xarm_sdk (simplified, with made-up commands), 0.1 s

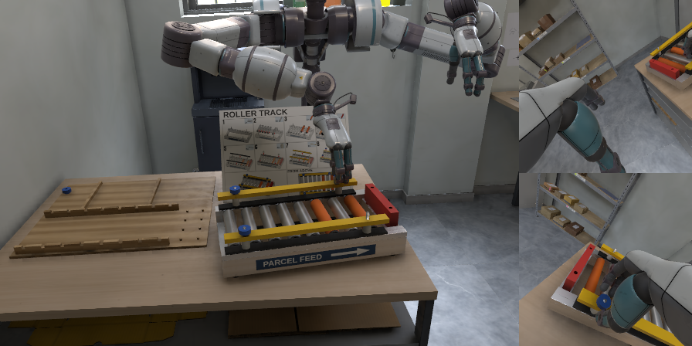R 702 -28 986, 5 3 -100, 100 7 5, 38, tips 20 29 153, 33 88 154, 9 87 155. L 525 378 1179, 0 0 -100, -100 0 0, 119, tips 21 14 152, 30 -130 154, 6 -130 154. Base. Camera 1812 -271 1512, -91 1 -42, 4 100 -5
right.set_servo_cartesian([702.4, -27.7, 985.7, 177.3, -1.4, 93.9])
right.set_gripper_position(271)
right.move_thumb(20.2, 28.9, 153.3)
right.move_index(33.4, 87.8, 154.4)
right.move_middle(8.7, 86.7, 154.9)
left.set_servo_cartesian([524.5, 378.1, 1179.5, 180.0, 0.0, -90.0])
left.set_gripper_position(850)
left.move_thumb(21.4, 13.7, 151.9)
left.move_index(29.9, -129.6, 153.6)
left.move_middle(5.8, -130.1, 154.5)
base.move(0.0, 0.0, 0.0)

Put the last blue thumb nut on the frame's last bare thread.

right.set_servo_cartesian([702.4, -27.7, 990.7, 177.3, -1.4, 93.9])
right.set_gripper_position(266)
right.move_thumb(20.5, 29.1, 153.4)
right.move_index(33.5, 86.8, 154.3)
right.move_middle(8.6, 86.8, 154.9)
left.set_servo_cartesian([524.5, 378.2, 1179.6, 180.0, 0.0, -90.0])
left.move_thumb(21.3, 13.5, 151.9)
left.move_index(30.0, -129.6, 153.6)
base.move(-0.2, 0.0, 0.0)
